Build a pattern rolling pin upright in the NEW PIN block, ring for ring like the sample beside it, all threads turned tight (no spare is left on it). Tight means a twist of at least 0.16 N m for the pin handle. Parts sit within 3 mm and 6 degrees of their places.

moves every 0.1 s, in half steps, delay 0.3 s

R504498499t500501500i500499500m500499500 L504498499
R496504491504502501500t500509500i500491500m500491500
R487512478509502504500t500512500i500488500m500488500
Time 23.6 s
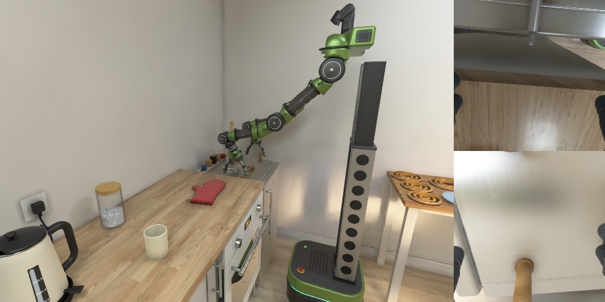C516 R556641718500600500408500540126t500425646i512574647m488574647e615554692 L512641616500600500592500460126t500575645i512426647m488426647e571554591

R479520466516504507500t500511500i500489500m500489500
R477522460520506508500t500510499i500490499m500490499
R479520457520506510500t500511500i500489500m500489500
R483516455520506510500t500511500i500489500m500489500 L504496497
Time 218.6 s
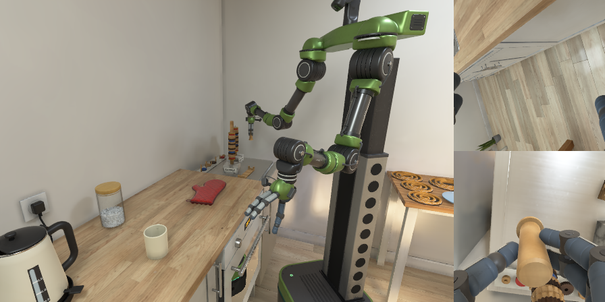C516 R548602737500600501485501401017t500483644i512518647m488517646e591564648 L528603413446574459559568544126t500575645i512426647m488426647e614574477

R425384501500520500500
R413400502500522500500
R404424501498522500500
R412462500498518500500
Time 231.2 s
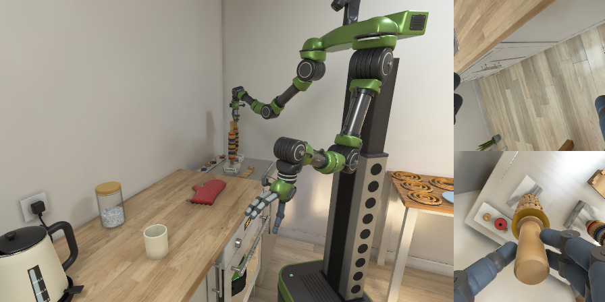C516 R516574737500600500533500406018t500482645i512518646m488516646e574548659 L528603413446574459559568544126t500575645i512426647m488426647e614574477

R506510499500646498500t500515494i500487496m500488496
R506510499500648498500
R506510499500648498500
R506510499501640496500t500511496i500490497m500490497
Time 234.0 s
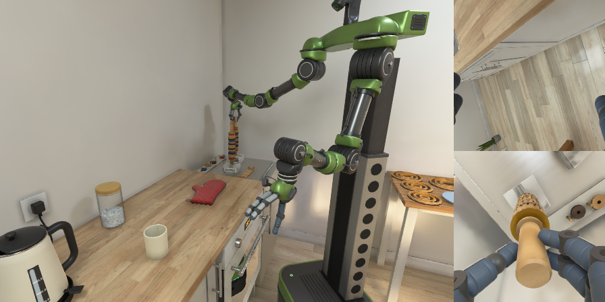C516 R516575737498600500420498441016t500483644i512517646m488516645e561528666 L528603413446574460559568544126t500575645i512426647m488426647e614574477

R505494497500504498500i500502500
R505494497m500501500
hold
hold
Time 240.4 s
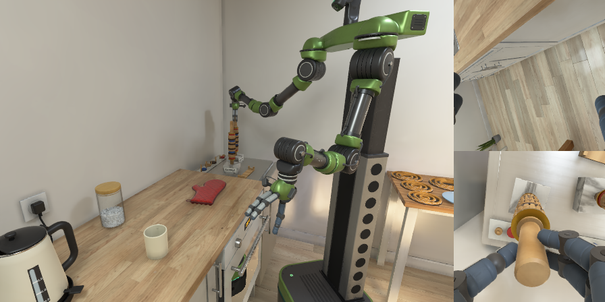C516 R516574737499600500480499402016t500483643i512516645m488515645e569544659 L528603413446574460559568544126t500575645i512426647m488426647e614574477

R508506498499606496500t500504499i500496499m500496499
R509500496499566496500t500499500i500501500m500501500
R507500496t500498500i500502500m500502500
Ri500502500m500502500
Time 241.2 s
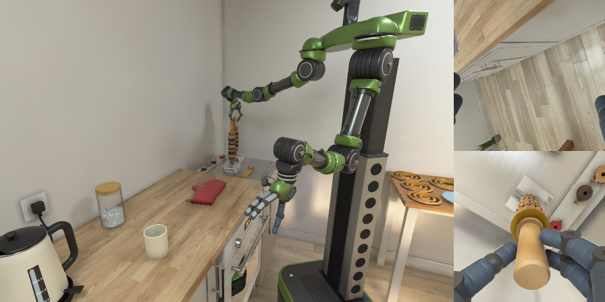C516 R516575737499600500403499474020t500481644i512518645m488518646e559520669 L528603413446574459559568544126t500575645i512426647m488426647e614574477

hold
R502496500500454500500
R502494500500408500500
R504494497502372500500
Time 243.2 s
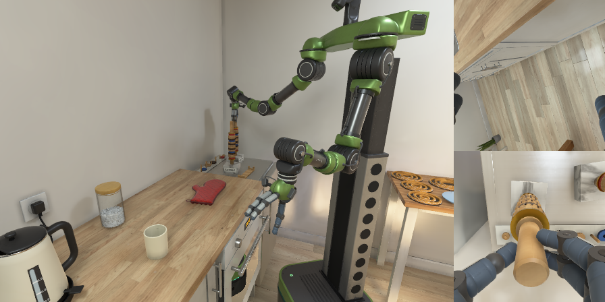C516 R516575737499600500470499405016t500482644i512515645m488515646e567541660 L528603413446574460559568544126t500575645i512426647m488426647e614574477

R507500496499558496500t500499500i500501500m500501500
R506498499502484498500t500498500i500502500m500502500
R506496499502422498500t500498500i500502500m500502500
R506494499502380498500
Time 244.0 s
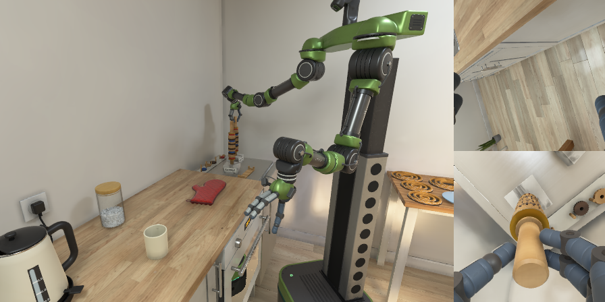C516 R516575737499600500415499447021t500479644i512518646m488517646e562531665 L528603413446574459559568544126t500575645i512426647m488426647e614574477

R502496500502362500500t500503501
R502502500502398502500t500504499i500498499m500497499
R502508500502446502500t500513494i500491496m500490496
R504510499500520502500t500519492i500485494m500485494
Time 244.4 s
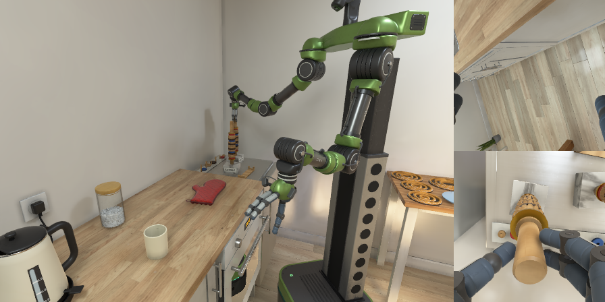C516 R516574737500600499491499400021t500479646i512518646m488517647e569545659 L528603413446574459559568544126t500575645i512426647m488426647e614574477

R505508497500582500500t500514494i500488496m500488496
R505508497500624500500m500488496
R506510499500642498500t500513495
R506510499500646498500m500489496
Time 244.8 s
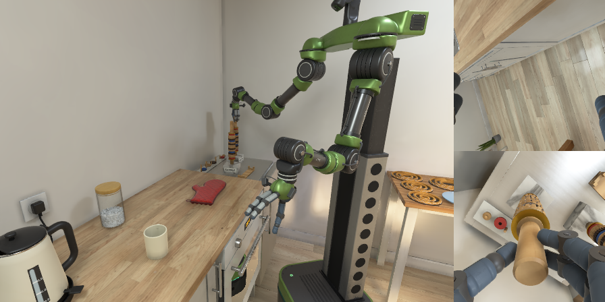C516 R516574737500600500531500405016t500482644i512516646m488515646e574548658 L528603413446574459559568544126t500575645i512426647m488426647e614574477

R506512499500648498500
R508512498500648498500
R508510498499640496500t500510497i500492498m500491497
R508504498499606496500t500503499i500497499m500497499
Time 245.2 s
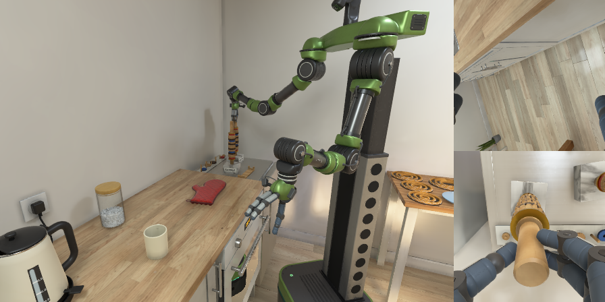C516 R516575737499600499460499409016t500482644i512515646m488515646e567541661 L528603413446574460559568544126t500575645i512426647m488426647e614574477

R507500496501558496500t500499500i500501500m500501500
R506498499502484498500t500498500i500502500m500502500
R504496499502422498500t500497500i500503500m500503500
R506492499502378498500
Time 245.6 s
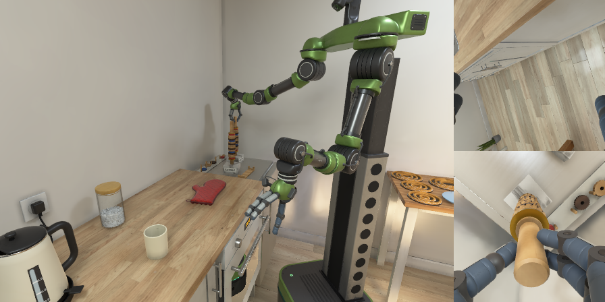C516 R516575737498600500407498463017t500482644i512516646m488515646e560523668 L528603413446574460559568544126t500575645i512426647m488426647e614574477

R505490497502362498500
R505490497502358498500t500501500
R504492497502356500500t500501502i500498501m500497501
R502494500502356500500t500502502i500497501
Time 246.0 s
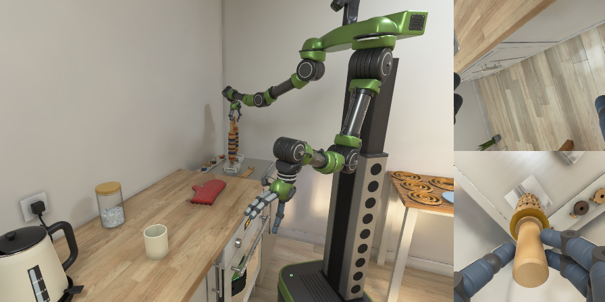C516 R516575738499600500420499439023t500478644i512519646m488518646e562531665 L528603413446574459559568544126t500575645i512426647m488426647e614574477

R502496500502362502500t500503501
R502500502502398502500t500503499i500498499m500498499
R502506500502446502500t500509496i500494497m500493497
R504510499500520500500t500513494i500490496m500490496
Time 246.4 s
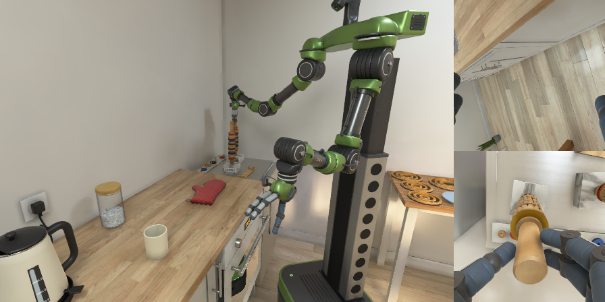C516 R516574737500600499481499402022t500479645i512519646m488518647e570545659 L528603413446574459559568544126t500575645i512426647m488426647e614574477

R505510497500582500500t500510496i500492497m500492497
R505508497498624500500t500512496i500491497m500490497
R505508497500640500500t500513496i500489497m500488496
R506510499500646498500t500514495
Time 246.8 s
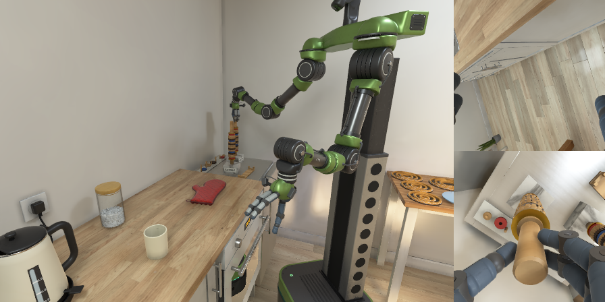C516 R516574738500600500531500405017t500482645i512516646m488515646e574548658 L528603413446574459559568544126t500575645i512426647m488426647e614574477

R506510499500648498500i500488497
R508510498500648498500
R508510498499640496500t500510496i500491497m500491497
R507504496499606496500t500503499i500497499m500497499
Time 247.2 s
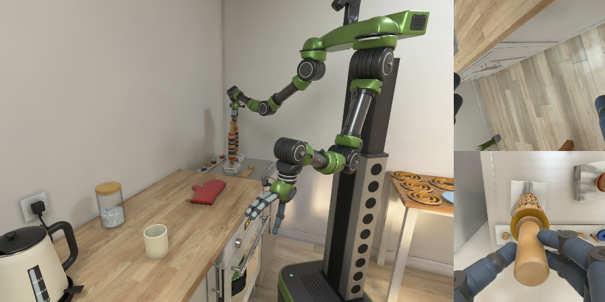C516 R516575737498600500460499408016t500482644i512516646m488515646e567541660 L528603413446574460559568544126t500575645i512426647m488426647e614574477

R507500496499566496500t500499500i500501500m500501500
R507498496t500498500i500502500m500502500
Rt500497500i500503500m500503500
hold
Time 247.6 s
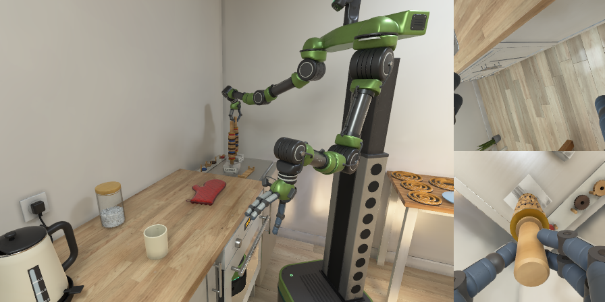C516 R516575737498600500407498463017t500482644i512516646m488515646e560524668 L528603413446574460559568544126t500575645i512426647m488426647e614574477

Ri500502500
Rt500501500i500501500
hold
R502498500500476500500
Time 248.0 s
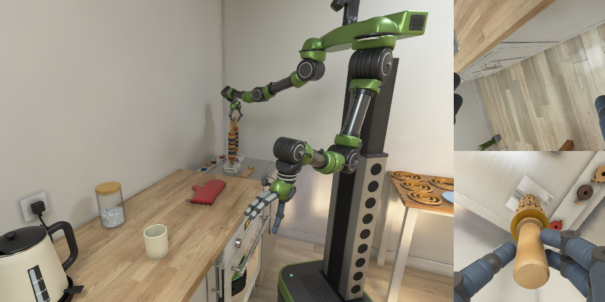C516 R516575737499600500403499475023t500479644i512519646m488518646e559520669 L528603413446574459559568544126t500575645i512426647m488426647e614574477

R502496500500432500500
R502496500502390500500
R504494497502366500500i500501500m500502500
R504492497502358500500t500499501i500502500
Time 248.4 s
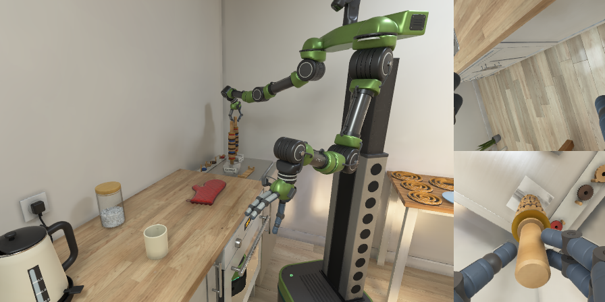C516 R516575737499600500404499473023t500479644i512520646m488519646e559521669 L528603413446574459559568544126t500575645i512426647m488426647e614574477

R504492497502356500500
R502492500502356500500t500502501i500496500m500496500
R502494500502356500500t500504500i500496500
R502496502502378502500t500504500
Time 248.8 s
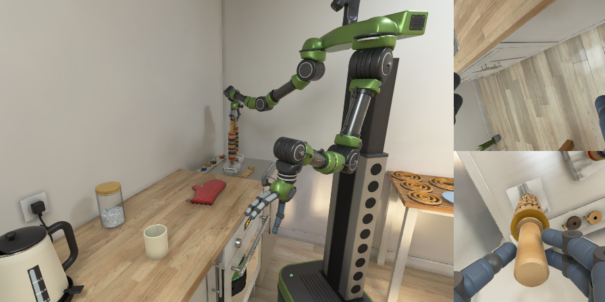C516 R516574737499600499443499418024t500479644i512520646m488520646e565537662 L528603413446574459559568544126t500575645i512426647m488426647e614574477

R502504500502418502500t500503499
R504510499502484502500t500511495i500492497m500493497
R504510497500554500500t500518492i500486495m500487495
R505508497500606500500t500516493i500487495
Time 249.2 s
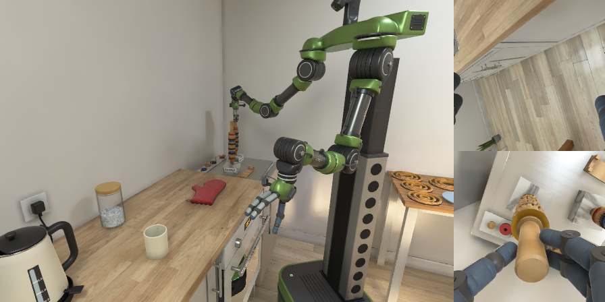C516 R516574737500600499520499402020t500481645i512518646m488518646e572547659 L528603413446574459559568544126t500575645i512426647m488426647e614574477

R505508497500634500500i500487496
R506508499500644500500t500516494i500486495m500486495
R506510499500646498500
R506510499500648498500
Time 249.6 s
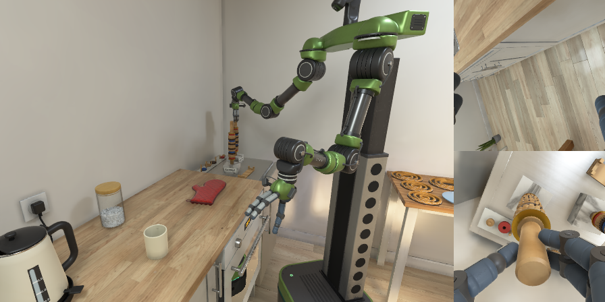C516 R516575737500600500518500402016t500483644i512517646m488517646e571547658 L528603413446574459559568544126t500575645i512426647m488426647e614574477

R506510499499648496500
R508506498501626496500t500508497i500493498m500493498
R510500498501586496500t500499500i500500501m500499500
R507498496500520498500t500498500i500501500m500501500
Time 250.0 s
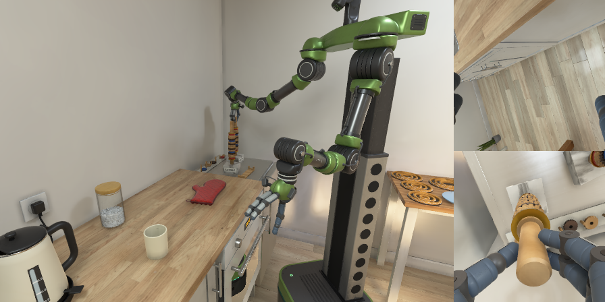C516 R516575737498600499442499419016t500484643i512517645m488517646e564535663 L528603413446574460559568544126t500575645i512426647m488426647e614574477

R506496499500450498500t500498500i500503500m500503500
R504496499500396498500
R504492497502368498500
R504490497502358500500
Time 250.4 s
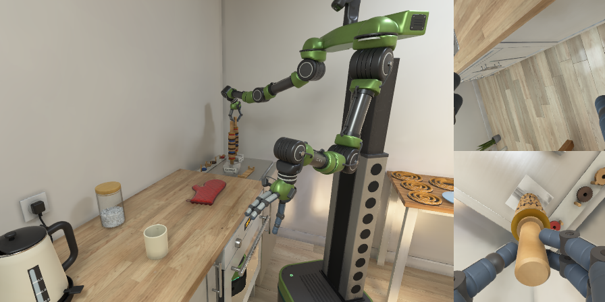C516 R516575737499600500405499470019t500482644i512518646m488517646e559522668 L528603413446574459559568544126t500575645i512426647m488426647e614574477

R504490497502356500500
R504492499502356500500t500501502i500497501m500497501
R502494500502356500500
R502498502502380502500i500497501
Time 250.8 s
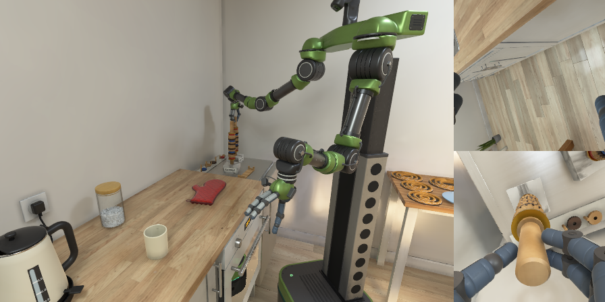C516 R516575737499600499434499424022t500481644i512520646m488520646e564537662 L528603413446574459559568544126t500575645i512426647m488426647e614574477

R502506500502418502500t500503499i500497499m500497499
R504510499502484502500t500513494i500491496m500491496
R505510497500552500500t500519491i500486494m500487494
R505508497500606500500t500515494i500490496m500490496
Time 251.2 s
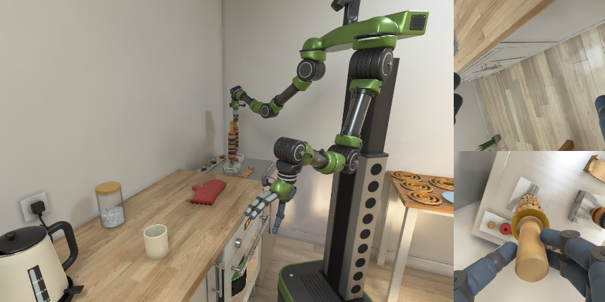C516 R516574737500600499520499402021t500480646i512518647m488518647e572547659 L528603413446574459559568544126t500575645i512426647m488426647e614574477

R505506497500634500500i500489496m500488496
R506508499500644500500t500515494i500488496m500487496
R506508499500646498500i500487496
R506510499500648498500
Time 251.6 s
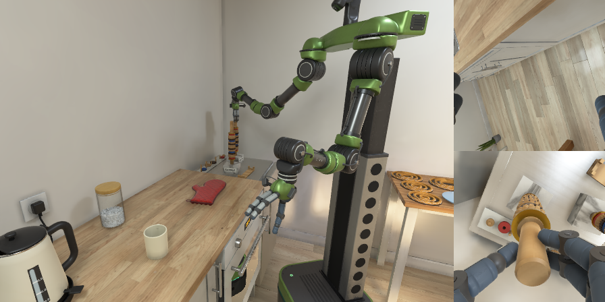C516 R516575737500600500518500402016t500483644i512517645m488516645e572547658 L528603413446574459559568544126t500575645i512426647m488426647e614574477

R506510499500648498500
R507506496501626496500t500508497i500493498m500493498
R510500498499586496500t500499500i500499500m500499500
R507498496499520496500t500498500i500501500m500501500
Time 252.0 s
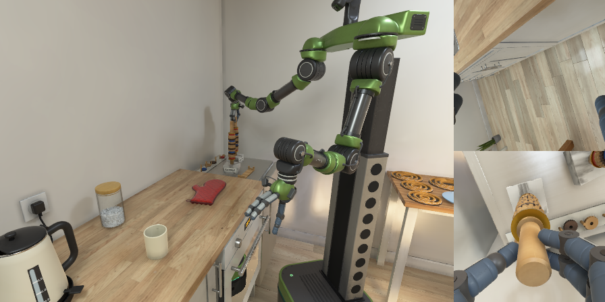C516 R516575737498600499442499419016t500484644i512517645m488516646e564535663 L528603413446574460559568544126t500575645i512426647m488426647e614574477

R504496499500450498500t500498500i500503500m500503500
R504494499502396498500t500499500
R504490499502368500500
R505490497502360500500
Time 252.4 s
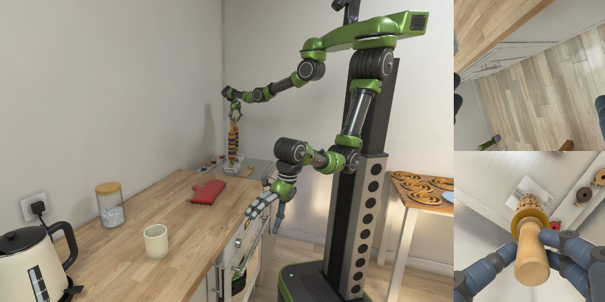C516 R516575737499600500405499470019t500481644i512517646m488517646e559521669 L528603413446574459559568544126t500575645i512426647m488426647e614574477

R505490497502356500500
R504492499502356500500t500502501i500497501m500497501
R502494500502356500500
R502498502502380500500
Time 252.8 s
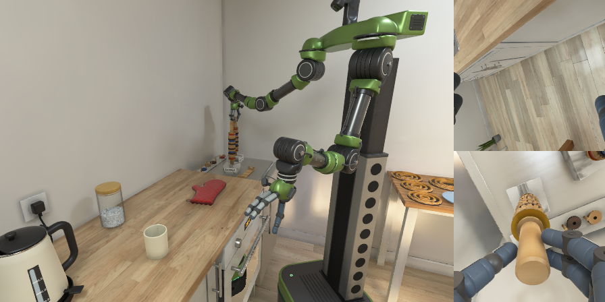C516 R516574737499600499443499418022t500480644i512520646m488519646e564537662 L528603413446574459559568544126t500575645i512426647m488426647e614574477

R502506500502418502500t500503499i500498499m500497499
R504510499502482502500t500513494i500490496m500491496
R504510497500552502500t500520491i500485494m500486494
R505508497500606500500t500516493i500488495m500488495
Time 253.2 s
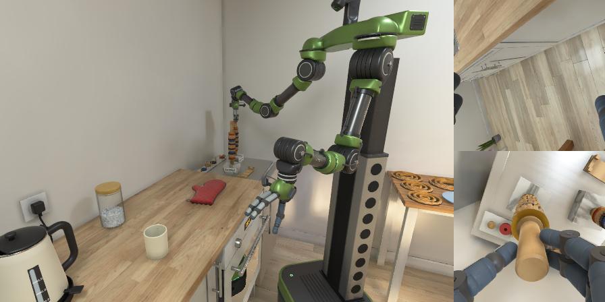C516 R516574737500600499520499402020t500481645i512518647m488518647e572547659 L528603413446574459559568544126t500575645i512426647m488426647e614574477

R505508497500634500500t500516494i500487496m500487496
R506508499500644498500
R506510499500648498500t500516493m500487495
R506510499500648498500
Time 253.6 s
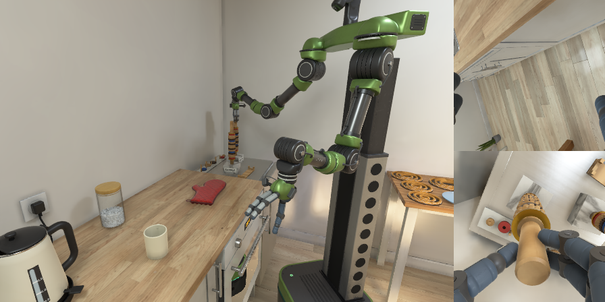C516 R516575737499600500509500400016t500483644i512517645m488516646e572547658 L528603413446574459559568544126t500575645i512426647m488426647e614574477

R506510499500648498500
R508506498501624496500t500508498i500493498m500493498
R508500498501586496500t500500501i500499500m500500501
R507498496499546496500t500498500i500501500m500501500
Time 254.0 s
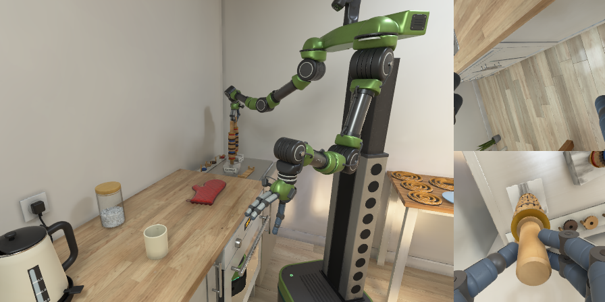C516 R516575737498600499433498425016t500484643i512517646m488516646e564535663 L528603413446574460559568544126t500575645i512426647m488426647e614574477

Rt500497500i500503500m500503500
hold
hold
hold
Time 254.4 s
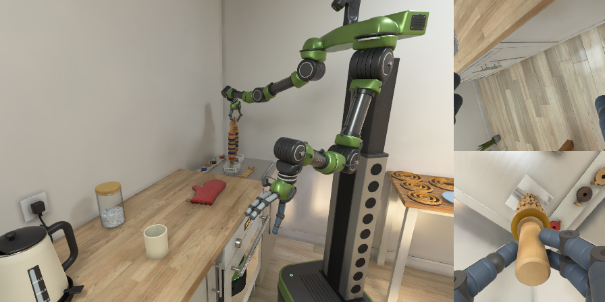C516 R516575737499600500404499472019t500482644i512518646m488518646e559521669 L528603413446574459559568544126t500575645i512426647m488426647e614574477

Rt500501500
R504496497502492500500
R502496500500454500500
R502496500500410500500
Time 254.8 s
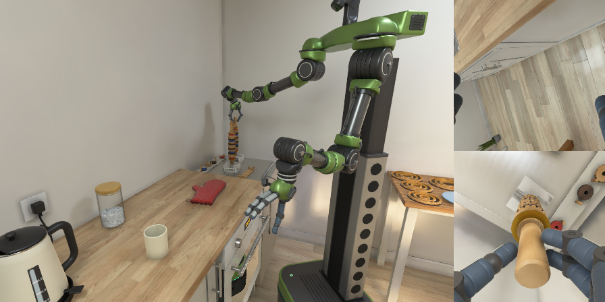C516 R516575737500600500403500475023t500480644i512520646m488520646e559520669 L528603413446574459559568544126t500575645i512426647m488426647e614574477

R502494500500376500500
R504492497502360500500
R504492497502356500500
R504492499502356500500t500501502i500497501m500497501
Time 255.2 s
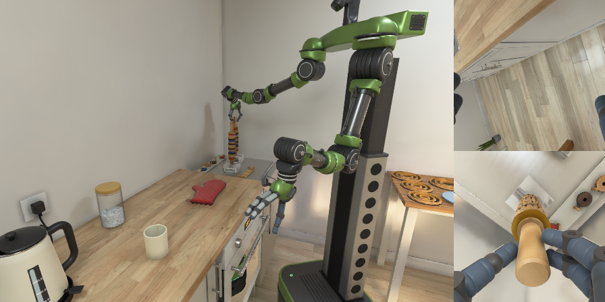C516 R516575737499600499410499456022t500481644i512520646m488520646e560526667 L528603413446574459559568544126t500575645i512426647m488426647e614574477

R502494500502356500500
R502494500502364502500t500502501i500496500m500496500
R502502500502398502500t500509497i500494498m500494498
R502508500t500518492i500488495m500488495
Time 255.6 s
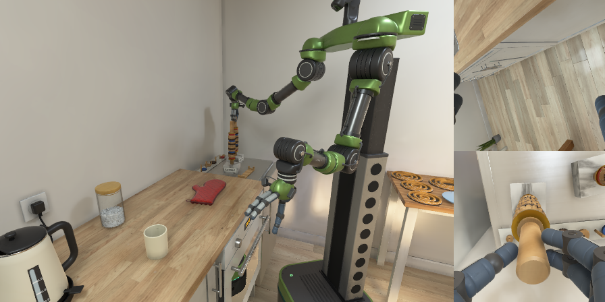C516 R516574737500600499471499404022t500481644i512520646m488520646e567542660 L528603413446574459559568544126t500575645i512426647m488426647e614574477

R504510499500514500500t500517492i500487495
R505510497500570500500t500515494
R505510497500610500500t500513495i500489496m500490497
R506510499500626500500
